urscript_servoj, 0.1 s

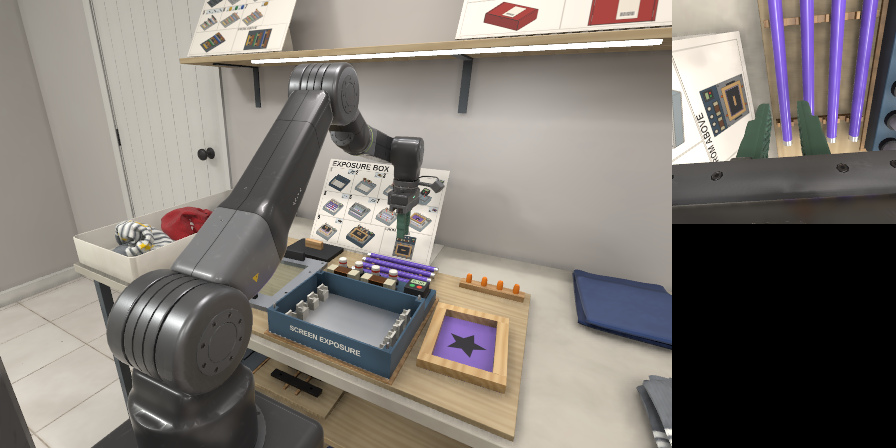R joints -3 60 44 0 75 93, 749 -32 920, 0 0 -100, -100 0 0, 24. Torso joints 449. Base. Camera -158 -326 1286, 82 46 -34, 49 -87 0
servoj([-0.0489, 1.0559, 0.7713, 0.0001, 1.3143, 1.6224])
rq_move(200)
set_torso([0.449])
set_base([0.000, 0.000, 0.0000])

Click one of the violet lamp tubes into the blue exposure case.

servoj([-0.0488, 1.0608, 0.7757, 0.0003, 1.3043, 1.6224])
set_base([0.000, 0.000, -0.0006])
